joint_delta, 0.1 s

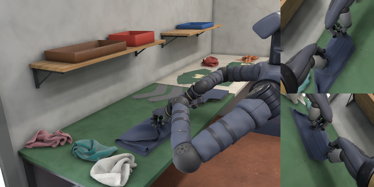R joints 74 33 -86 120 28 -72 59, 519 -15 69, 29 -2 -96, 82 52 24, 0, tips 15 55 117, 23 58 126, 3 57 125, -13 51 122, -28 52 109. L joints 52 46 -60 124 33 -65 36, 529 105 69, 29 -3 -96, -80 54 -26, 0, tips 14 -53 118, 22 -61 127, 2 -58 126, -13 -50 122, -27 -52 109. Torso joints 605. Base. Camera 3 1172 647, 48 -82 -32, -87 -49 -5

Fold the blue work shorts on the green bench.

R477501477512430499523500t506521486i497474488m501488494r501500500l500500500 L463509493513434529517500t506475483i498529487m502516492r500501500l500500500 B500500500
